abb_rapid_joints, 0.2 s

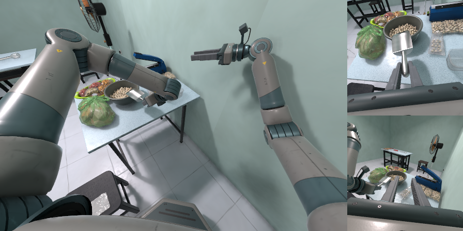R joints 61 16 -25 85 -91 69 -32, 751 12 365, 25 94 -23, 97 -26 -3, 38. L joints 102 24 -119 112 -115 104 143, 629 257 139, 37 64 -67, 84 -54 -5, 21. Torso joints 588. Camera 134 13 602, 67 11 -74, 17 -99 0
T_ROB_R: MoveAbsJ [60.8,16.4,-25.1,84.5,-91.1,69.5,-31.6], vmax, fine, tool0;
T_ROB_R: g_MoveTo 38.4;
T_ROB_L: MoveAbsJ [102.2,24.2,-119.1,111.9,-114.9,104.2,143.4], vmax, fine, tool0;
T_ROB_L: g_MoveTo 21.4;
Set_torso [588.1];

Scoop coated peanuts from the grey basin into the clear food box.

T_ROB_R: MoveAbsJ [61.8,16.2,-32.1,83.9,-103.9,67.9,-21.7], vmax, fine, tool0;
T_ROB_L: MoveAbsJ [104.8,29.0,-121.0,106.8,-115.3,99.5,129.2], vmax, fine, tool0;
T_ROB_L: g_MoveTo 0.4;
